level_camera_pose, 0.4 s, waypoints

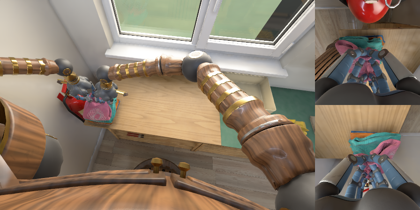R -322 786 457, -28 96 7, -79 -19 -59, 8, tips 0 -8 178, 9 1 178, -1 20 176, -18 3 178. L -443 786 474, 0 100 2, -58 -2 82, 8, tips 0 10 179, 12 -1 180, 0 -18 179, -16 -2 179. Base. Camera 1775, 0 88 47, 100 0 0
R419697364472596507421481441008t500500500i500500500m500500500r500500500 L389696369500600502442498582008t500500500i500500500m500500500r500500500 B500500500

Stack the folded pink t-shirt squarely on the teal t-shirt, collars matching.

R420703369472596509421483441000t500524483i465499472m501470479r535497475 L390703373501600505441496581001t500473482i461501471m500537474r538502472
